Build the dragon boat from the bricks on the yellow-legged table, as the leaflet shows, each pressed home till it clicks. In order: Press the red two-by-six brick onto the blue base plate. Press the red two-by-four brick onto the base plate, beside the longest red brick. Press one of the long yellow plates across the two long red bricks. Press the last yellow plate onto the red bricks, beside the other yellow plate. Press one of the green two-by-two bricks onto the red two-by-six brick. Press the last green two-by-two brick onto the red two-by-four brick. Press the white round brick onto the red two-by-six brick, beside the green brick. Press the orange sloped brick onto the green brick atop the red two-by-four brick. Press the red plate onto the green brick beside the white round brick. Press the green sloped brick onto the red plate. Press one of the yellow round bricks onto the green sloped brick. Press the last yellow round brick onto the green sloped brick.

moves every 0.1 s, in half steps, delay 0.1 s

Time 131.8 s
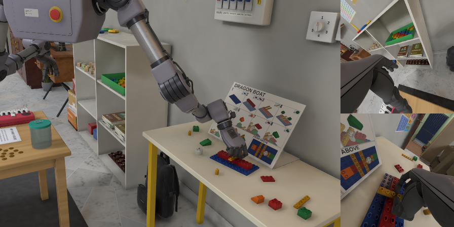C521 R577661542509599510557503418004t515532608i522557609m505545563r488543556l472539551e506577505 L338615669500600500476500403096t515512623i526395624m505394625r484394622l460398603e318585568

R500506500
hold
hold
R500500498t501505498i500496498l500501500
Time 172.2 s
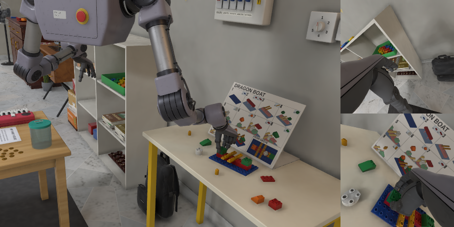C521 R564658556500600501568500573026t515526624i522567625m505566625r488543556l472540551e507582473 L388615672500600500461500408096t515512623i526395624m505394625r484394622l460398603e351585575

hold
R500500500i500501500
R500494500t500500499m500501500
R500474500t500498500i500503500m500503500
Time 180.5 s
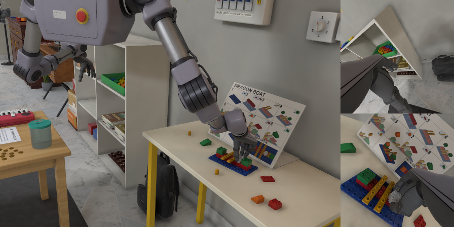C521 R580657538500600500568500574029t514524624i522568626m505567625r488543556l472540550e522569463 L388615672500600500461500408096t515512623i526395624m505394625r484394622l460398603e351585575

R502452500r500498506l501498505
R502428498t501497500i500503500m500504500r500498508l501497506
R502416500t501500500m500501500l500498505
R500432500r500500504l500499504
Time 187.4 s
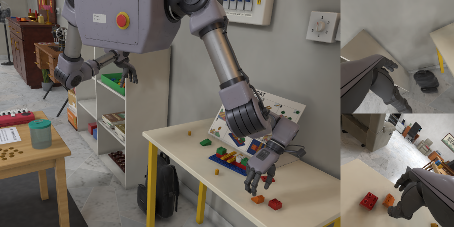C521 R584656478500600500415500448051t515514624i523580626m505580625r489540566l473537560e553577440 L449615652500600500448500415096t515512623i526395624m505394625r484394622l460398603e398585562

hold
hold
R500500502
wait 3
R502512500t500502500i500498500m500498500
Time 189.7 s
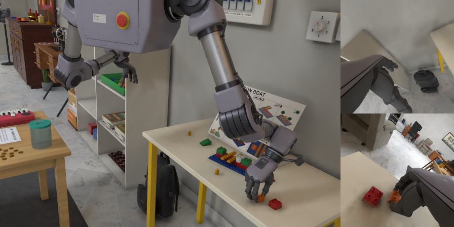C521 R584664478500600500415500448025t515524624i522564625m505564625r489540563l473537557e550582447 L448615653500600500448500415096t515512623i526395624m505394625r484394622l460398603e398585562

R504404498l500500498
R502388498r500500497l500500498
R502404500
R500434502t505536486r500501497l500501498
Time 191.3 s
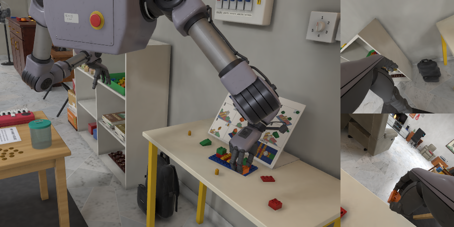C521 R566637479500600500421500439025t514524624i522564625m505564625r488543556l472540551e555562429 L411615637500600500458500409096t515512623i526395624m505394625r484394622l460398603e374585545

R504500502500500500500 B484509513
hold
hold
hold
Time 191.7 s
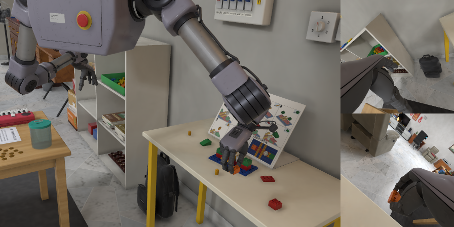C521 R560637479500600500423500436025t514524624i522564625m505564625r488543556l472540551e549562429 L400615632500600500461500408096t515512623i526395624m505394625r484394622l460398603e363585535

hold
hold
hold
R500500502500502500500t506536486l500501500
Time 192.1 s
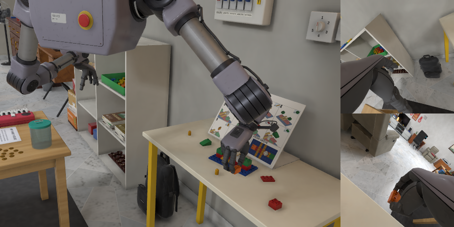C521 R561637480500600500423500436025t514524624i522564625m505564625r488543556l472540551e550562429 L401615632500600500461500408096t515512623i526395624m505394625r484394622l460398603e364585535

R501496512500516500500
R502494528500530500500
R505494542500546500500
R503498550500556500500
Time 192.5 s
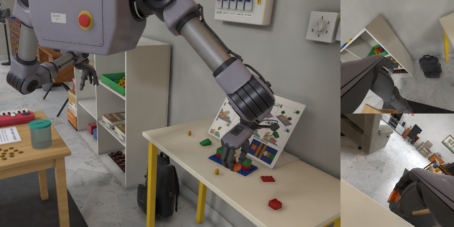C521 R561637484500600500414500449025t515524624i522564625m505564625r488543556l472541551e551561430 L401615632500600500461500408096t515512623i526395624m505394625r484394622l460398603e364585535

R501500552500562500500
R501502554502564500500
R503502554502562500500
R503502554500562500500
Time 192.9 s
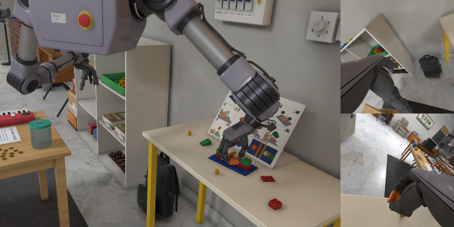C521 R561637495500600500400500493025t515524624i522564625m505564625r488543556l472541551e555559432 L400615632500600500461500408096t515512623i526395624m505394625r484394622l460398603e364585535

R501504556500562500500
R501504556502564500500
R501504556502564500500
R501504556502564498500
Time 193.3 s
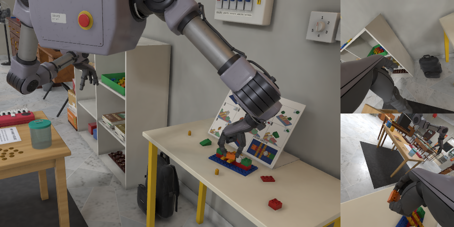C521 R562637505500600499406500533025t515524624i522564625m505564625r488543556l472541551e555559433 L400615632500600500461500408096t515512623i526395624m505394625r484394622l460398603e364585535

R501506554502562498500
R501506554500562500500
R501506554500562500500
R501506556502564498500
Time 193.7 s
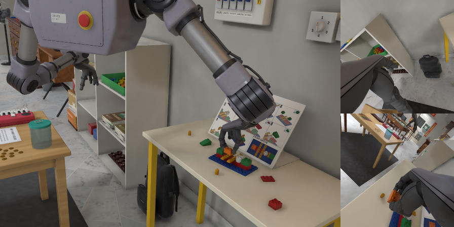C521 R563638519500600498435501576025t515524624i522564625m505564625r488543556l472541551e552563432 L401615632500600500461500408096t515512623i526395624m505394625r484394622l460398603e364585535

R501508556502562498500
R501508556500562498500
R501508556500564498500
R501510556500564498500
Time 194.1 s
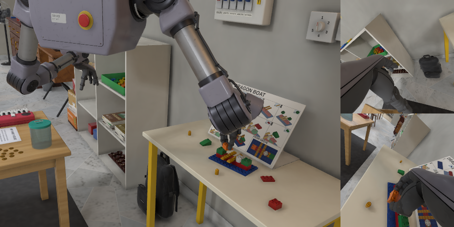C521 R563640529499600499471501596025t515524624i522564625m505564625r488543556l472541551e541573435 L401615632500600500461500408096t515512623i526395624m505394625r484394622l460398603e364585535

R501510556500564498500
R501510556500562496500
R501514554500562496500
R499516554500562498500
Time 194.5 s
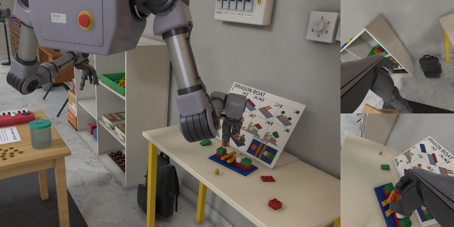C521 R564642543499600499523501597025t516524624i522564625m505564625r488543556l472541551e523586447 L400615632500600500461500408096t515512623i526395624m505394625r484394622l460398603e364585535

R501518554498564498500
R501522552498562498500
R501528542498550498500
R500530528498532498500
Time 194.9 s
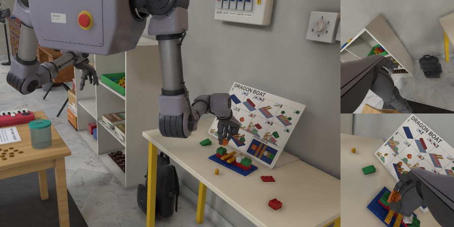C521 R564647554498600500564502577025t516524624i522564625m505564625r488543556l472541551e508592464 L400614632500600500461500408096t515512623i526395624m505394625r484394622l460398603e364585535

R501522514498516498500
R500512504500506498500
R500504500
hold
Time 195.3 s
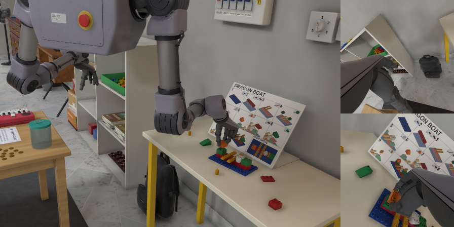C521 R564650557499600499572501570025t516524624i522564625m505564625r488543556l472541551e504593471 L400615632500600500461500408096t515512623i526395624m505394625r484394622l460398603e364585535

hold
R500500500
hold
R500506498
R500510496502498502500
R500510496
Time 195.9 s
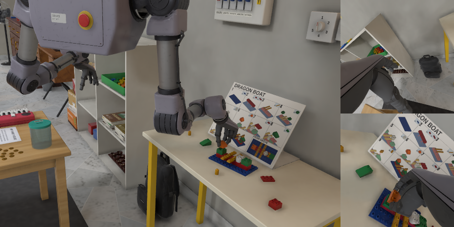C521 R564651557499600499572501570025t516524624i522564625m505564625r488543556l472541551e504593471 L400615632500600500461500408096t515512623i526395624m505394625r484394622l460398603e364585535

R500506498
R500506500
R500506500
R500508500
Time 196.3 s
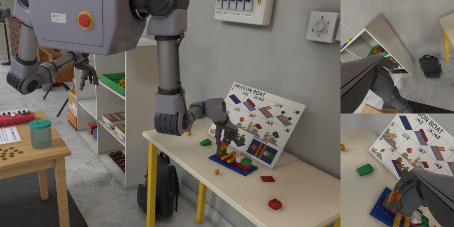C521 R564653556498600500571501571025t516524624i522564625m505564625r488543556l472541551e505593471 L400615632500600500461500408096t515512623i526395624m505394625r484394622l460398603e364585535

R498512498
R498516496t504536486m500485494
R498518496
R496518494500500502500
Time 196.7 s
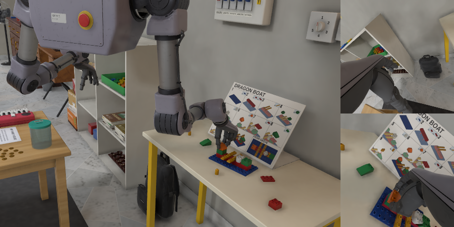C521 R564654556498600501571501571025t515524624i522564625m505564625r488543556l472541551e504593471 L401615632500600500461500408096t515512623i526395624m505394625r484394622l460398603e364585535

R496520494
R496520494500500502500
R496518494500500502500t504536486m500484493
R498510496
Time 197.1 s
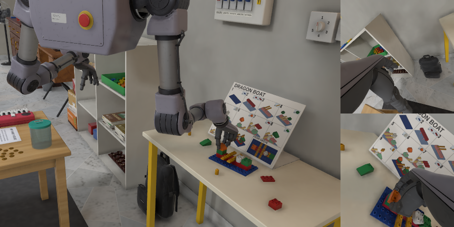C521 R564654556498600502571501571025t515523624i522564625m505564624r488543556l472541551e505593470 L401615632500600500461500408096t515512623i526395624m505394625r484394622l460398603e364585535

R498502498496500498500
R498502498
hold
R500502498
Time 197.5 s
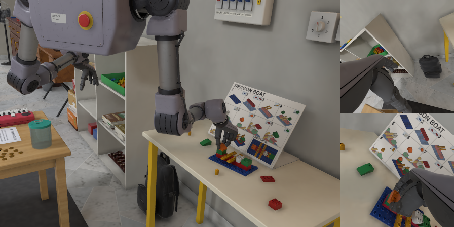C521 R564654556498600500571501571025t515524624i522564625m505564625r488543556l472541551e504593471 L400615632500600500461500408096t515512623i526395624m505394625r484394622l460398603e364585535

hold
Rt502528491i499485495m500488495
Rt501510498i500495499m500496499
R500500500t500499500i500501500m500501500
hold
Ri500501500
R500498500t500500499m500501500
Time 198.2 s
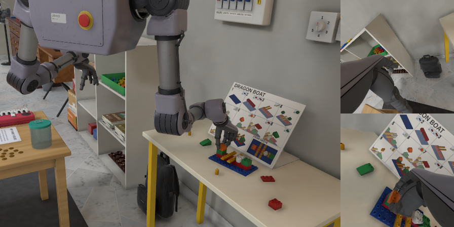C521 R564654556498600500571501571030t515521624i522566625m505566625r488543556l472541551e504593471 L401615632500600500461500408096t515512623i526395624m505394625r484394622l460398603e364585535

R500494500t500498500i500503500m500503500
R500474500t500495500i501508500m500508500r500499503l500499502
R500454500t500493500i501510500m500510500r500499505l501498505
R500458500500500498500t500497500m500507500r500499505l501498506
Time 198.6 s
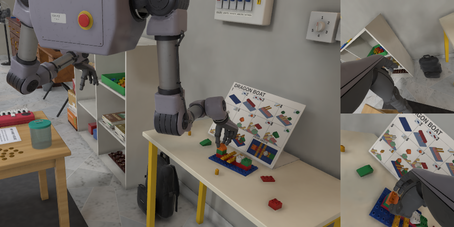C521 R564650556498600500571501571038t515518624i523571626m505571625r488542558l472540552e504593470 L400615632500600500461500408096t515512623i526395624m505394625r484394622l460398603e364585535

R500472500500500496500i500503500r500499505l500498505
R498488500t500502500r500499505l500499503
Rr500499504l500500502
R500500500
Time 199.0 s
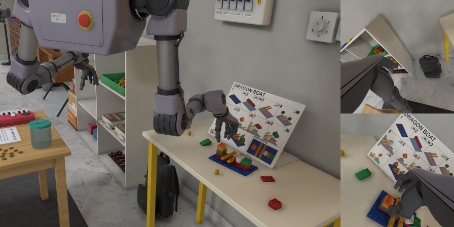C521 R564645556500600500571500571044t515517624i523576626m505576625r489541564l473538558e504593470 L400615632500600500461500408096t515512623i526395624m505394625r484394622l460398603e364585535

Rr500499501l500500501
hold
Rt500497501i501504501m500496498
Rt499488502i501514502m500481487
Rt500478501i502522500m500473471
Rt500475498i502523498m500474458
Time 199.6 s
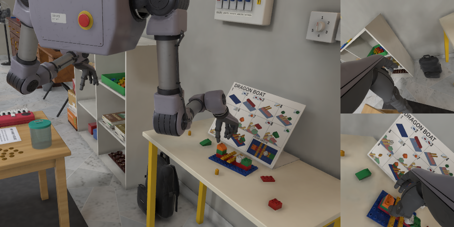C521 R564645556500600500571500571047t515513625i524582627m505569621r489540566l473538559e504593470 L400615632500600500461500408096t515512623i526395624m505394625r484394622l460398603e364585535

Rt501482497m500487465
Rm500495479
Rm500499492
hold
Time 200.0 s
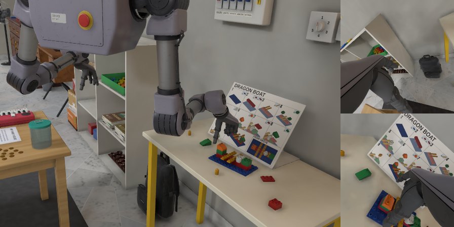C521 R564645556500600500571500571071t515489623i526604625m505544577r489540566l473538559e504593470 L400615632500600500461500408096t515512623i526395624m505394625r484394622l460398603e364585535

R504500496500498500500t500501500i500496501
R517498481500490500500t499505501i499493501
R536496462500482500500t500508501i499490500
R558500438500472500500t500510501i499490500
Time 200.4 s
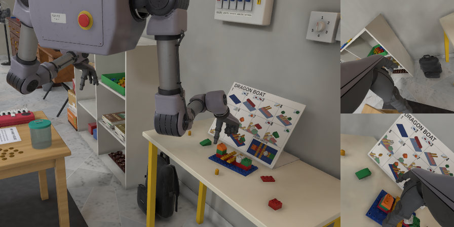C521 R565645555500600500569500573067t515490623i525600626m505543575r489540566l473538559e506593467 L400614632500600500461500408096t515512623i526395624m505394625r484394622l460398603e364585535

R571506423500464500500t500510500i499490496
R577514417500460500500t500510497i499490492
R579518417500460500500t500511491i499490488
R579522417500460502500t500511487i499491488
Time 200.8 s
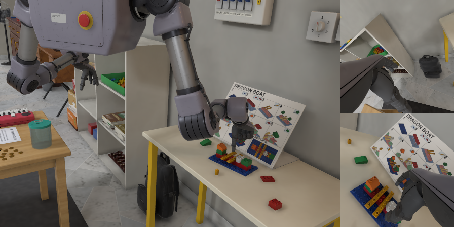C521 R577645542500600500552500585050t515501624i524588624m505543575r489540566l473538559e525586450 L401615632500600500461500408096t515512623i526395624m505394625r484394622l460398603e364585535

R575528417500460502500t500510487i500496493
R573536419500462502500t500504493i500496496
R566542430500466500500t500504497
R549542451502476500500t500502501m500500499
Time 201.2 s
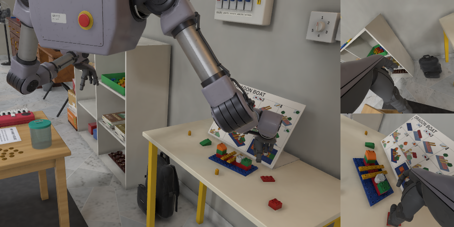C521 R596652522500600499521501598030t515515610i524577610m505543575r489540566l473538559e545572440 L401615632500600500461500408096t515512623i526395624m505394625r484394622l460398603e364585535

R526542472500486502500t500509498i499492498m500500497r500501498l500500498
R509528487500492500500t500501499i500499500m500500499r500500501l500500501
R500510498t500502498i500496499r500500499l500500499
Rt500497500i500504501m500500502r500500501l500500501
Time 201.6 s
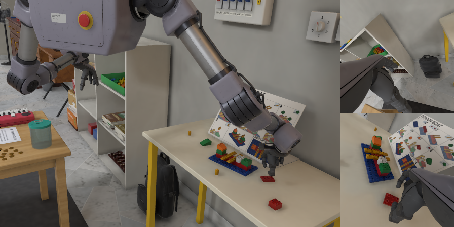C521 R603660514500600500509500600022t515520609i523572609m505543573r489540565l473538558e550571445 L401615632500600500461500408096t515512623i526395624m505394625r484394622l460398603e364585535

Rm500500501
R500502500r500500501
R500518500
R500532500
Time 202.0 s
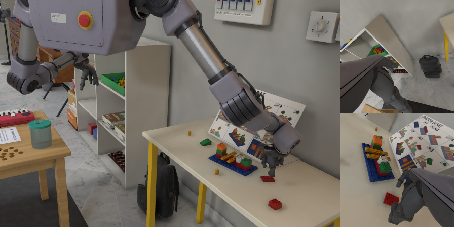C521 R603660514500600500508500600026t515518608i523575610m505543574r489540566l473538559e550571445 L400615632500600500461500408096t515512623i526395624m505394625r484394622l460398603e364585535

R500540500
R500538500
R500528500
R500516500
